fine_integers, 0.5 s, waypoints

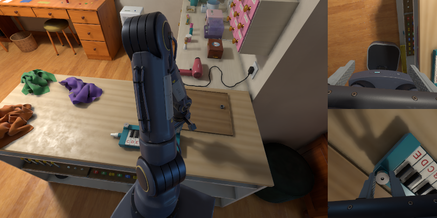R 91 -477 841, -1 0 -100, 47 88 -1, 27. L 375 43 1174, 0 0 -100, 0 -100 0, 110. Base. Head -68 52. Camera 0 -71 1535, 23 -57 -79, -93 -37 0
9094,-47716,84092,-7642,-30411,101,2671,37492,4315,117429,-31403,-2,32,11000,0,0,0,-11897,9034

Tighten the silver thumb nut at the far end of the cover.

9056,-47649,84148,-4536,-31016,99,3427,37497,4301,117431,-31400,-1,22,11000,-2,-2,-2,-11895,9034
